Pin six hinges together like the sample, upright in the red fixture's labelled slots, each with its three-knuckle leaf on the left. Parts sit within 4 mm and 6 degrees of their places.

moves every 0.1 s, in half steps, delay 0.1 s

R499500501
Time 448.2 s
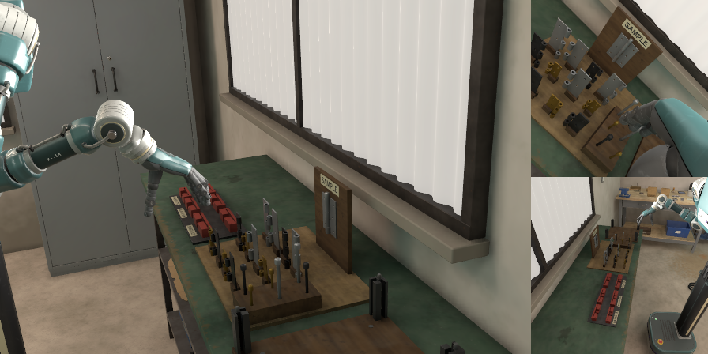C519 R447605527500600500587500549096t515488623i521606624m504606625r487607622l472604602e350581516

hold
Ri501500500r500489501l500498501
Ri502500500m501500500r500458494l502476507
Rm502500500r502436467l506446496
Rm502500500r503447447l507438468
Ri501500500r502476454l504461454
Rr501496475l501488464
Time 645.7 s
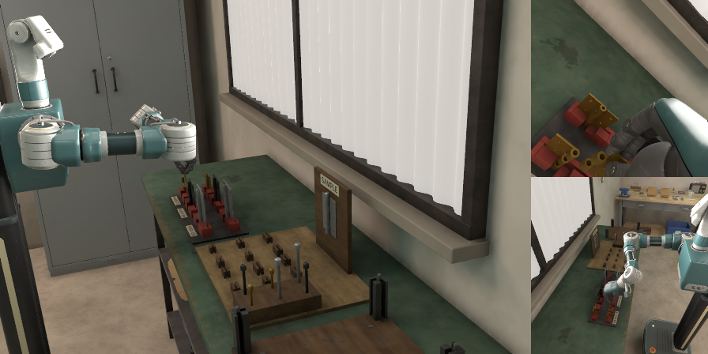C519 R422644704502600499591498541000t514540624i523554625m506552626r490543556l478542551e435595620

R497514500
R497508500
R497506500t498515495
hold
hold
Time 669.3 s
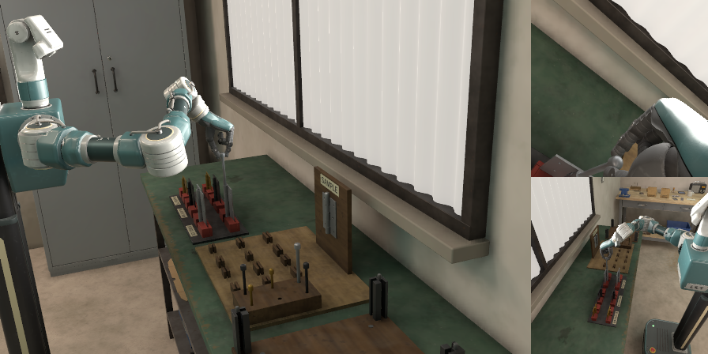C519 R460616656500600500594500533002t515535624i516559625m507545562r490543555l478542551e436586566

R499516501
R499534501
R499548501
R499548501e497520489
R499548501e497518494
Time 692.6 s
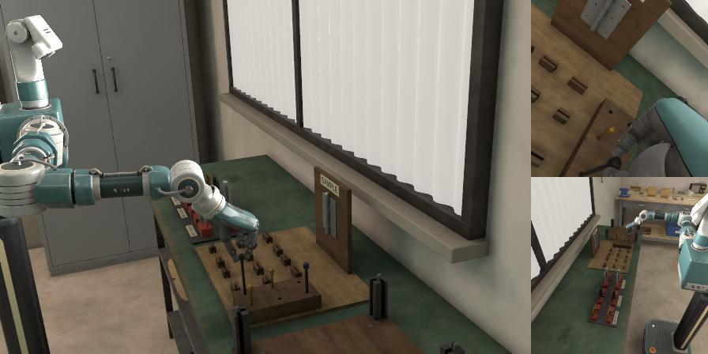C519 R480637532500600500595500533002t515534624i516558626m507544564r490542558l479541552e377585510

R497476503
Rt502508498m500500501
hold
hold
R494484519
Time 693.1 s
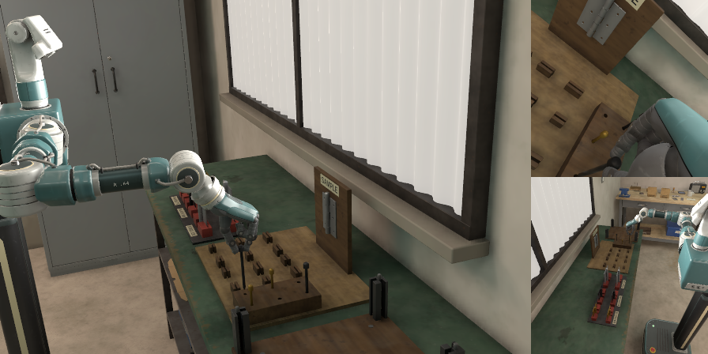C519 R480634533500600500594500533002t516534624i516558626m507544565r490542558l479541552e377584510

R490468540
R483462571
R479468596
R476472611
R476476614t501509497i501491497
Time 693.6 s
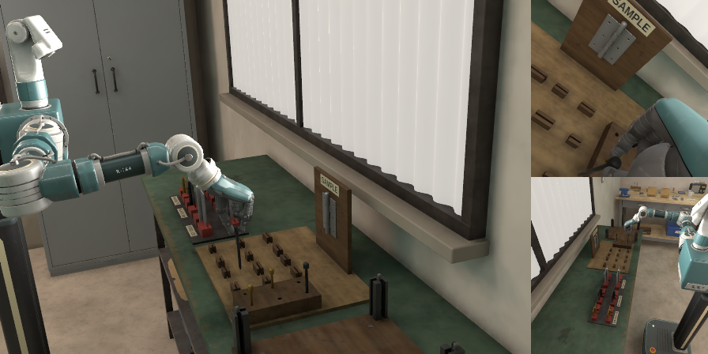C519 R476626551500600499594500533002t516534624i516558626m507544565r490542558l479541552e378584510

R474476613t501511497i501489497m500501499r500500499
R474476613t501512496i502488496r500501498l500501499
R474474613t501513496i502486495m500501498
R477474613t501514495i502485494
R477476613t501515495i502484494e562504527
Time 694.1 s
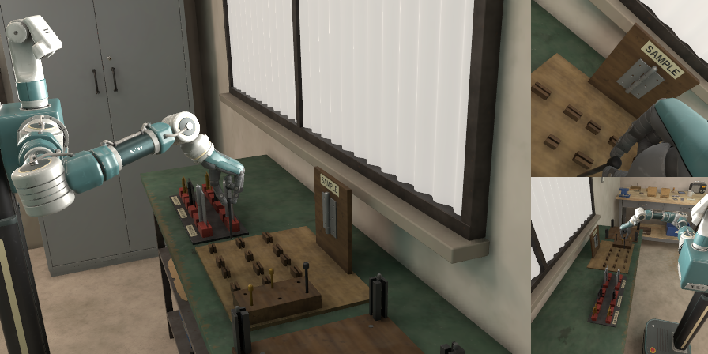C519 R470620580500600500594500533002t516534624i516557626m507545563r490543556l478542551e390586514

R474476613
R474476613
R474476613
R476476614
R476476614
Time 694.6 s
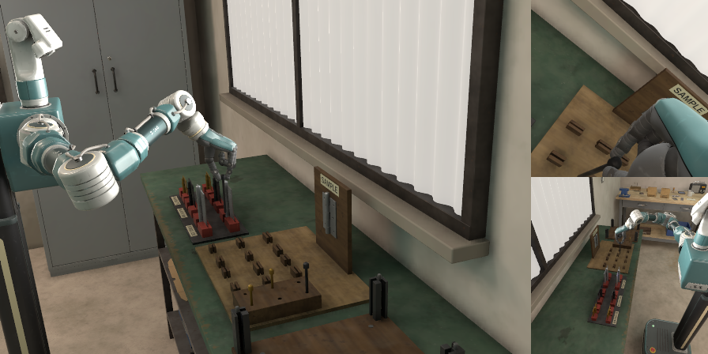C519 R465615606500600500594501533002t516534624i516557626m507545563r490543556l478542551e405587523

R474476613501500499500
R474474613
R474474613
R474476610
R478480597
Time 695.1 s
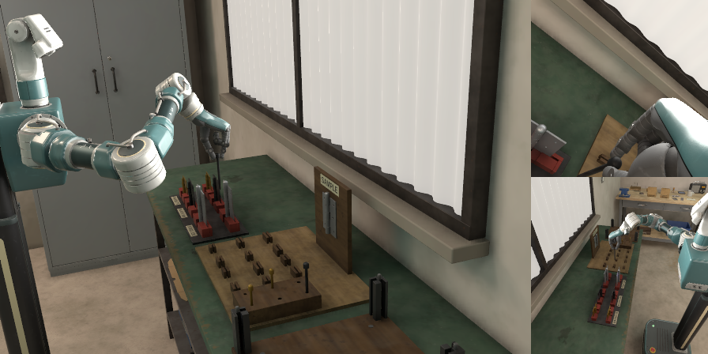C519 R459609635500600500594500533002t516534624i516557626m507545563r490543556l478542551e426587545

R480486586
R480492586
R478498594e521436574
R476506606
R476512608
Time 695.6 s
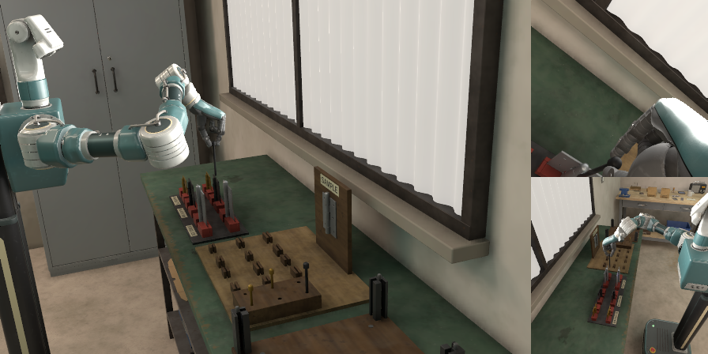C519 R455607658500600500594500533002t516534624i516557626m507545563r490543556l478542551e436581568

R474522613
R477524610
R477526598
R479526584e499504578
R485528557
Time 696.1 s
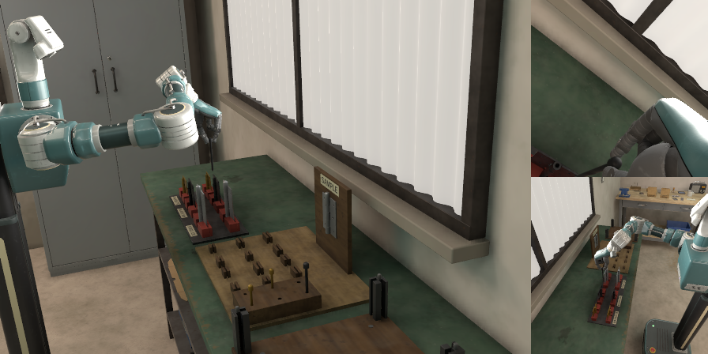C519 R449613686499600500594501533002t516534624i516557626m507545563r490543556l478542551e440578594

R491524533
R496522513
R497512506
R497508500
hold
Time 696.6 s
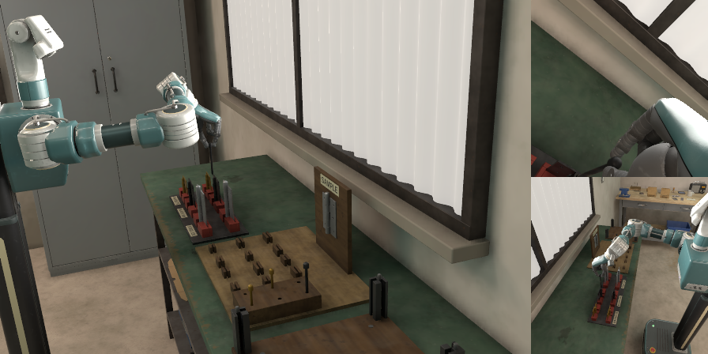C519 R448619692499600500594501533002t516534624i516557626m507545563r490543556l478542551e439580602

R497502500
hold
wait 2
R499502501
R501502501499500499500
R503502500
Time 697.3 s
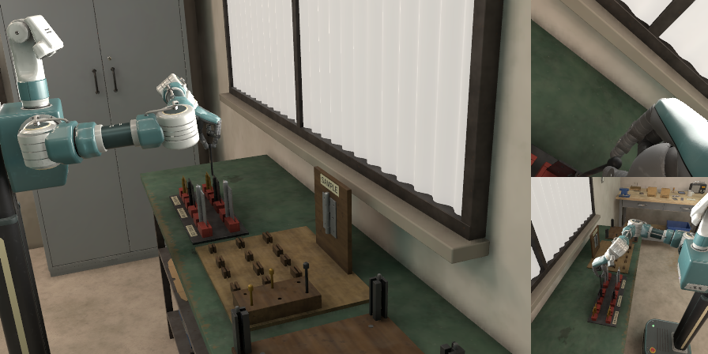C519 R448619692499600500594500533002t516534624i516557626m507545563r490543556l478542551e439581602

R500502500
R500504500
R500506500
R500508500
R500508500
